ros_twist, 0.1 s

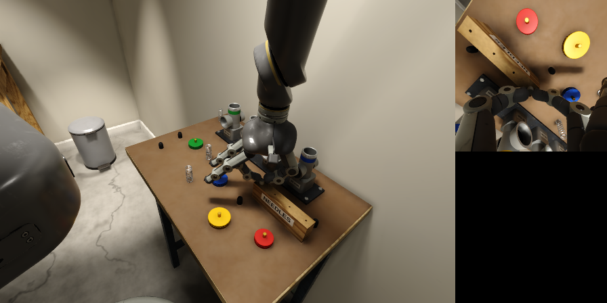R 496 -125 66, 0 0 -100, -47 88 0, 4, tips 0 -16 159, 30 125 157, 0 11 161, -30 125 157. Camera 118 -279 458, 65 45 -61, 58 -81 3

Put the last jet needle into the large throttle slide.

twist: {linear: {x: 0.001, y: 0.000, z: 0.060}, angular: {x: 0.00, y: 0.00, z: 0.00}}
gripper: {position: 0.000}
thumb: {thumb_x: 0.000, thumb_y: 0.000, thumb_z: 0.000}
index: {index_x: 0.000, index_y: -0.030, index_z: 0.025}
middle: {middle_x: 0.000, middle_y: 0.000, middle_z: 0.000}
ring: {ring_x: 0.000, ring_y: -0.027, ring_z: 0.027}
